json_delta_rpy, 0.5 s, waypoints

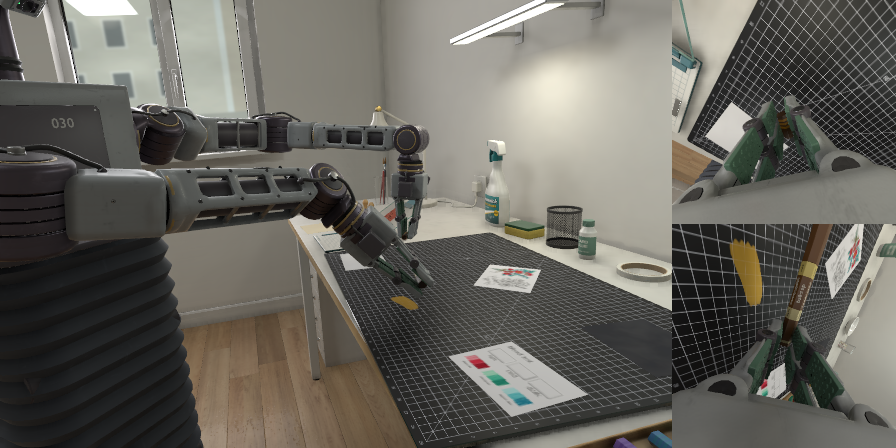R 624 321 78, 59 35 -73, 64 35 69, 15. L 470 650 76, -8 -4 -100, 99 13 -8, 14. Camera 887 -327 346, -53 82 -22, 84 53 -8

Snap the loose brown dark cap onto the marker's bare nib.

{"right": {"position": {"x": 0.4, "y": 0.4, "z": -0.5}, "grip": 0.00}, "left": {"position": {"x": 60.5, "y": -127.6, "z": 6.6}, "rotation": {"roll": 0.6, "pitch": 12.1, "yaw": 19.6}, "grip": 0.00}}
